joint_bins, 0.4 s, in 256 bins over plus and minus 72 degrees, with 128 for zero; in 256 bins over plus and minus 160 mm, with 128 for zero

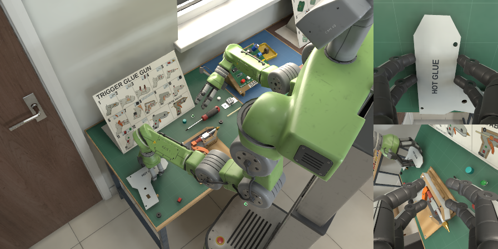R joints 19 -18 82 13 89 -113 78, 484 -131 884, 9 80 -60, 44 -57 -70, 29, tips 19 -23 146, 18 23 147, -18 22 146, -18 -22 146. L joints 1 -13 61 33 30 -98 13, 492 204 762, 0 0 -100, -96 27 0, 59, tips 18 38 146, 18 -37 146, -18 -37 146, -18 38 146. Torso joints 756. Base. Camera -36 635 2009, 36 -46 -81, -79 -61 0

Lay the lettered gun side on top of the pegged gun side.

129 128 129 128 128 127 128 60 128 128 128 128 128 128 128 128 128 128 128 128 128 127 130 129 129 126 129 84 128 119 126 128 141 125 128 141 125 128 115 125 128 128 128 128
